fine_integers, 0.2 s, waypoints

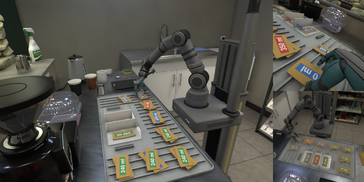R 370 -180 31, -11 39 -91, 97 26 -1, 31, tips 13 9 105, 13 69 106, 5 37 62. Base. Camera 632 835 509, -20 -89 -40, -97 24 -3
36980,-18003,3117,-17003,-22062,-3528,3114,1256,921,10455,1269,6923,10562,526,3666,6204,0,0,0

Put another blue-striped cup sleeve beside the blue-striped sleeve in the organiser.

36936,-17995,2300,-17046,-21940,-3511,3139,1268,946,10455,1271,6939,10562,527,3645,6130,0,-3,-2
